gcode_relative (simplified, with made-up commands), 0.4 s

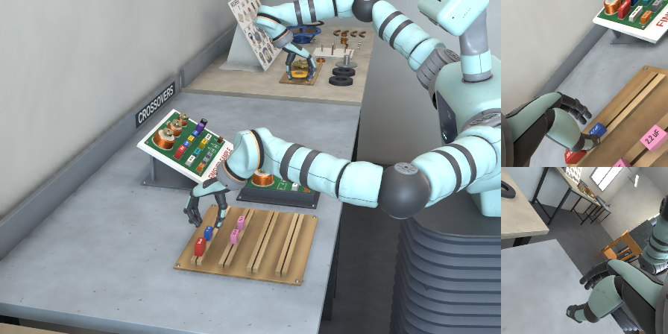R 471 -469 994, 0 0 -100, -100 0 0, 39, tips 12 13 105, 18 65 105, 3 65 105. L 674 288 904, 1 0 -100, -98 18 -1, 28, tips 12 -19 105, 20 -59 106, 6 -59 105. Base. Camera 540 1414 1538, 4 -91 -41, -100 -5 1

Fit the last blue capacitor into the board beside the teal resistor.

T2 G91 G1 X-1.2 Y0.0 Z-15.3 A0.3 B0.5 C0.5 S13.6
T2 M100 (thumb) 0.2 -8.4 0.1
T2 M100 (index) -0.4 8.8 0.1
T2 M100 (middle) 0.0 7.4 0.1
